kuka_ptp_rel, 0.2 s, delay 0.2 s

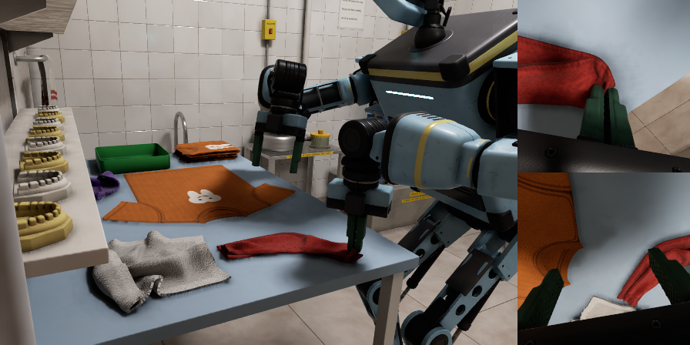R joints 103 20 -64 107 68 -102 36, 504 -33 887, 19 16 -97, -66 75 0, 90. L joints 104 51 -83 123 -102 92 -64, 426 211 789, -1 1 -100, -70 71 2, 3. Torso joints 336. Base. Camera 828 797 1129, -31 -91 -28, -95 32 3

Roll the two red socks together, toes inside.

R: PTP_REL {A1 -0.03, A2 0.06, A3 0.02, A4 0.01, A5 0.01, A6 0.03, A7 -0.05}
L: GRIP(0.2)
